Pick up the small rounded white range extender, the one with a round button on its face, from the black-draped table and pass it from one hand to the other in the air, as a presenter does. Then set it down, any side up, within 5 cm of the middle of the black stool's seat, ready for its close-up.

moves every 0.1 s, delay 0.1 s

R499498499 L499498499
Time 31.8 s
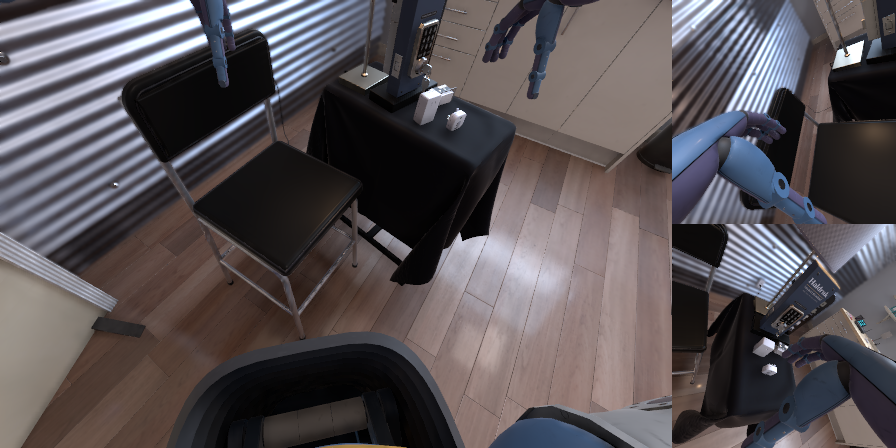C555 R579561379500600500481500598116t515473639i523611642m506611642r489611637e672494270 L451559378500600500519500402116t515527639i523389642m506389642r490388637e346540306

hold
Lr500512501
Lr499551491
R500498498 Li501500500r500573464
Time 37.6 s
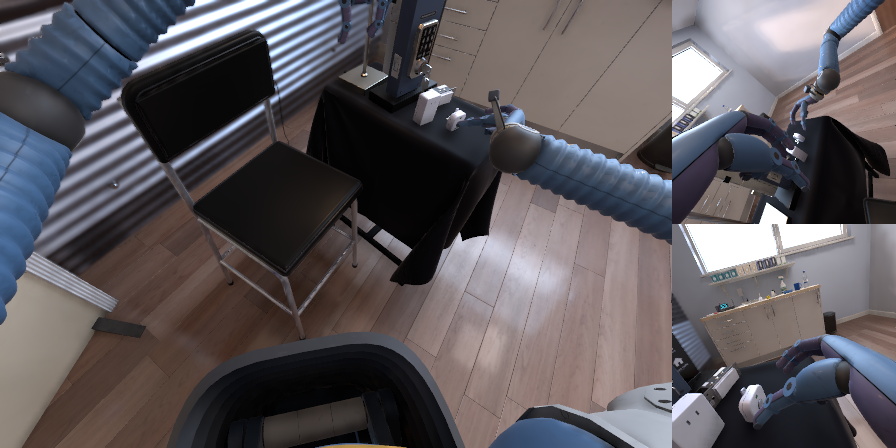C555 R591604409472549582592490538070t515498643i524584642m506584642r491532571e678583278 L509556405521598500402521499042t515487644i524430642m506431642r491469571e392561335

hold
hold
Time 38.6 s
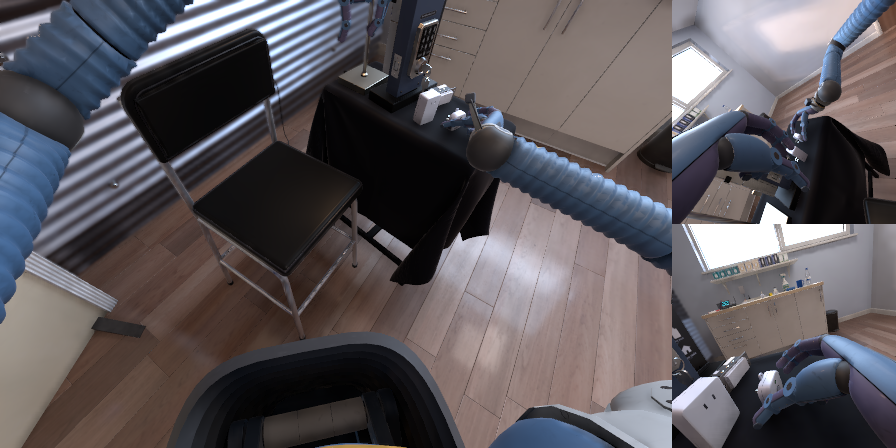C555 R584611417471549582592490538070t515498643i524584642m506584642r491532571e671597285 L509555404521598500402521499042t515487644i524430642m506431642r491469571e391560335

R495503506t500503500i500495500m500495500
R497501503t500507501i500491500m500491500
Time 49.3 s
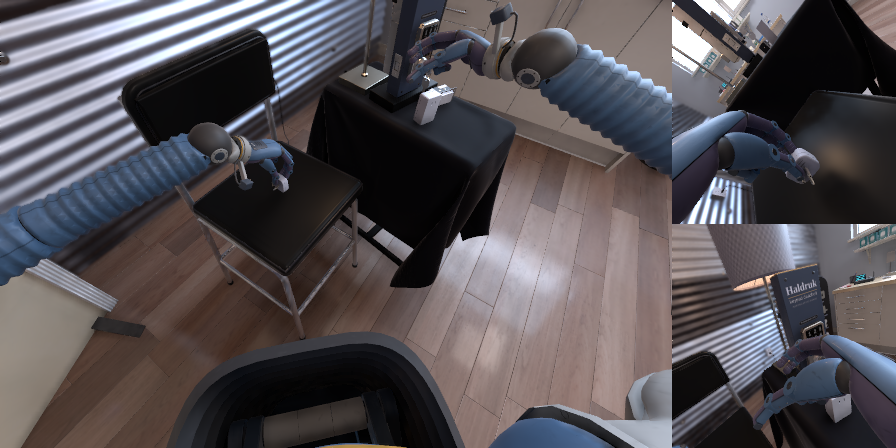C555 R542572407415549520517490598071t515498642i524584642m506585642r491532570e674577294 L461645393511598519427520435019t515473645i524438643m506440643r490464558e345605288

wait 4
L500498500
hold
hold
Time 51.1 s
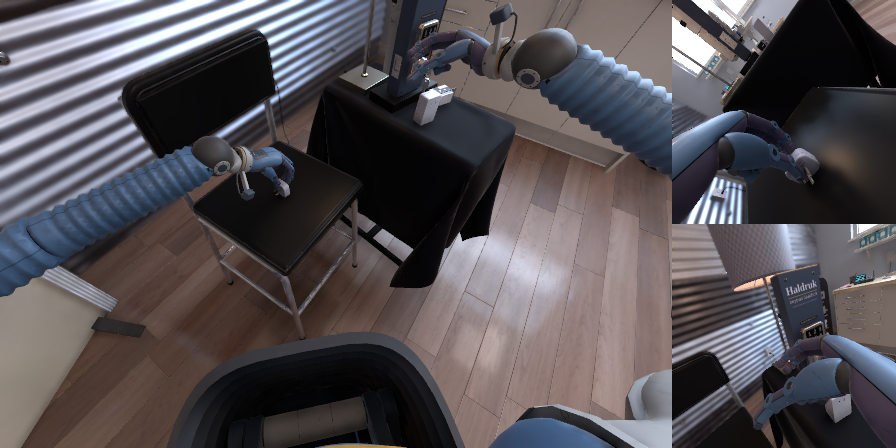C555 R542572407415549520517490598071t515498642i524584642m506585642r491532570e674577294 L461651393513597522427524436019t514473645i524438643m506440643r490464558e346609285

L500506499
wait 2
L500502499t502489500i499507498m500507497
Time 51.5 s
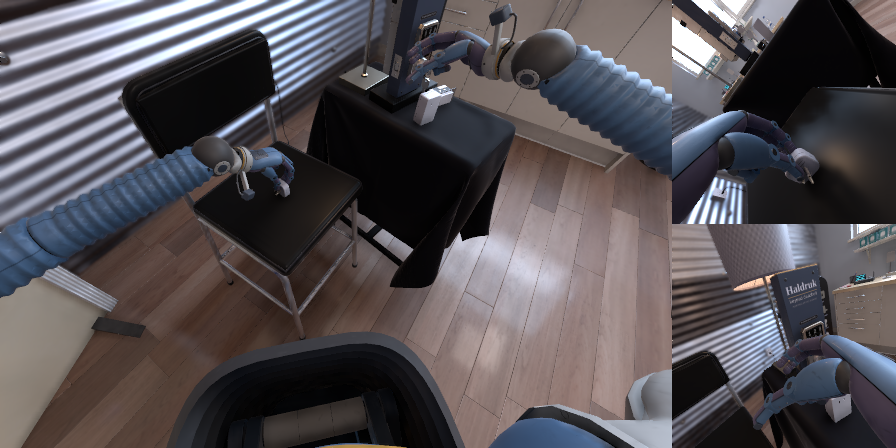C555 R542572407415549520517490598071t515498642i524584642m506585642r491532570e674577295 L461651393513597522427524436019t514473645i524438643m506440643r490464558e346609285

L500499499t500501500i500501500m500501500
Li500499500m500499500
hold
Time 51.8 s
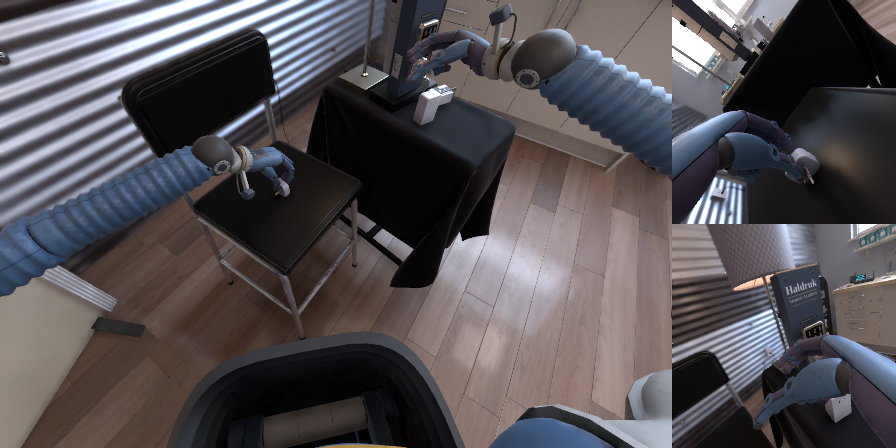C555 R542572407415549520517490598071t515498642i524584642m506585642r491532570e674577294 L461651393513597521427524436020t515474645i524438643m506440643r490464558e346609285

Lt500501500i500499499m500499499
L500498499i500499499
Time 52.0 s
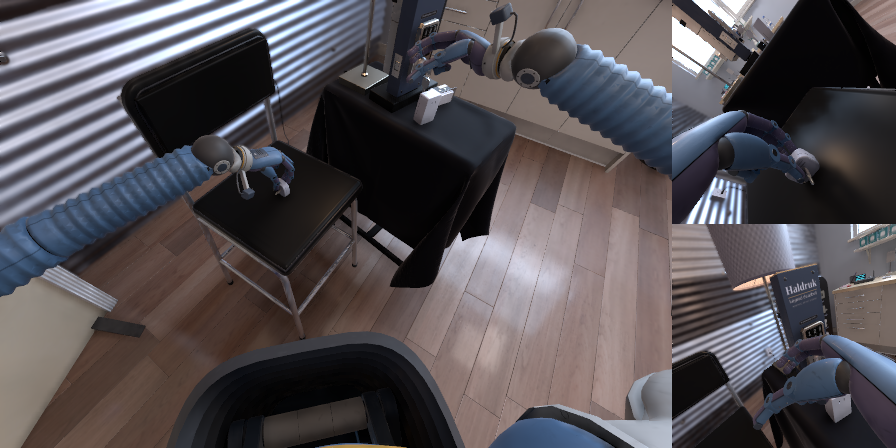C555 R542572407415549520517490598071t515498642i524584642m506585642r491532570e674577294 L461650393513597521427524436022t514475645i524437643m506438643r490464558e346609285

L499497499t500506500i500495499m500496499r500500501
L499494499t501512500i499492500m500492500r500502505
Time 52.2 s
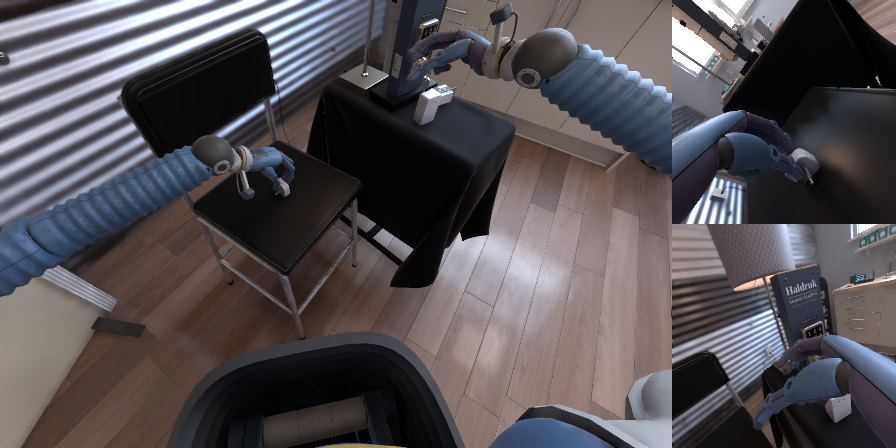C555 R542572407415549520517490598071t515498642i524584642m506585642r491532570e674577294 L461650393513597521427524436024t514475645i524436642m506438643r490464558e346609285

L499489499t501515499m500492500r500502506
L499483499t500509499i500498500m500495500r501502507
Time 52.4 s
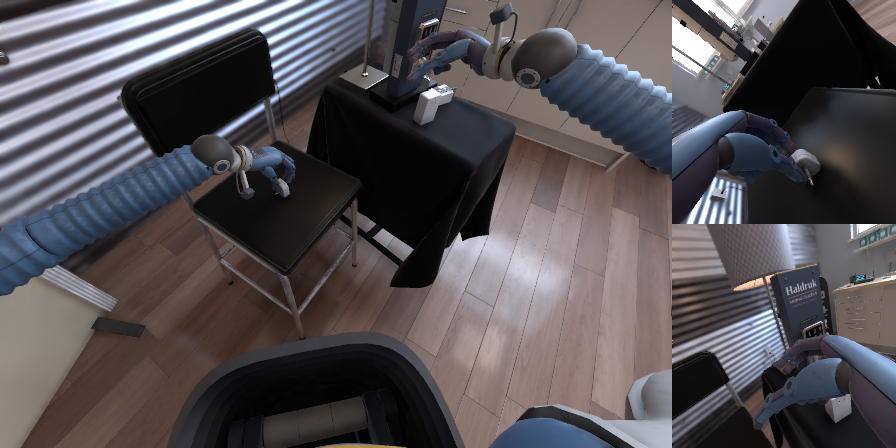C555 R542572407415549520517490598071t515498642i524584642m506585642r491532570e674577294 L461650393513597521427523436032t514480645i524432642m506434642r490465559e346608285

L497476497t500502500i500501500m500499500r501502506e496488504
L496469495t500498500r501502505
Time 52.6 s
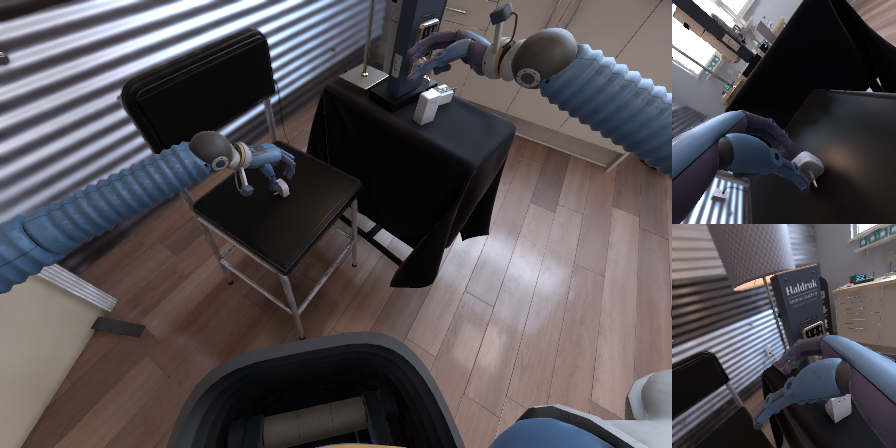C555 R542572407415549520517490598071t515498642i524584642m506585642r491532570e674577294 L461647393513597521427523436045t515489644i524429642m506429642r491466564e345607286

L493463493r500502504
L490459491
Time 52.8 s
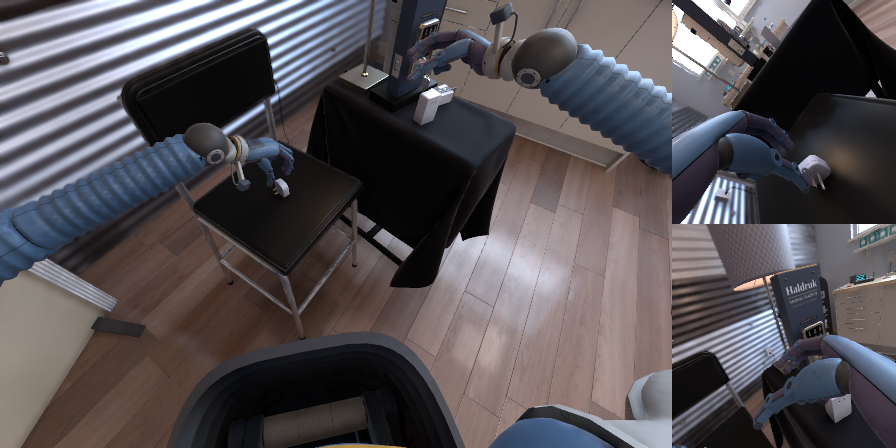C555 R542572407415549520517490598071t515498642i524584642m506585642r491532570e674577294 L460643392512597521427524436044t515489644i524430642m506429642r491467567e344604286

L487458488
L486457487
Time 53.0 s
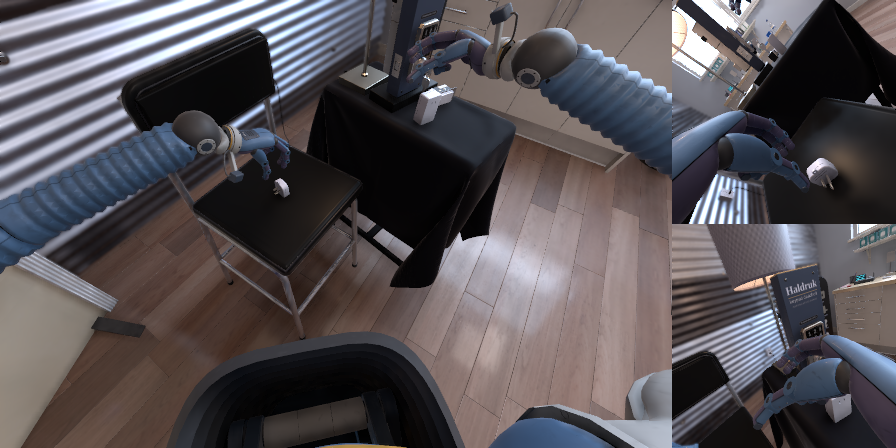C555 R542572407415548520517490598071t515498642i524584642m506585642r491532570e674577294 L458633390513597521427524436042t515487644i524430642m506430642r491469570e341600286

L487462488
L488467490e490482497
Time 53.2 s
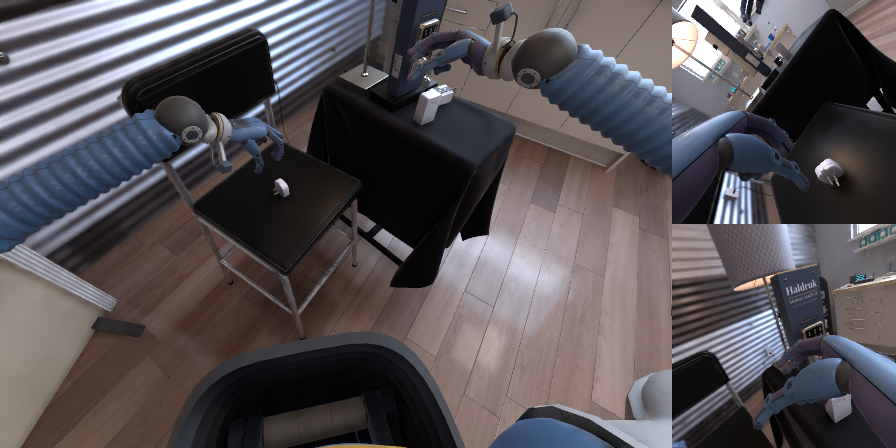C555 R542572407415548520517490598071t515498642i524584642m506585642r491532570e674577294 L455624388513597521427524436042t515487644i524430642m506430642r491469570e338596284

L491476492
L495484494
